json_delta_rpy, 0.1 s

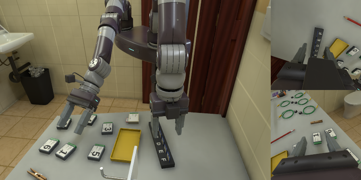R 543 343 81, 70 40 -60, 50 -87 1, 64. L 309 541 99, 0 0 -100, 91 -40 0, 60. Camera 595 857 487, -43 -74 -51, -85 52 -3

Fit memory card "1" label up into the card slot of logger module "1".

{"right": {"position": {"x": -0.9, "y": 0.3, "z": -9.3}}, "left": {"position": {"x": 0.3, "y": -0.2, "z": -10.1}}}
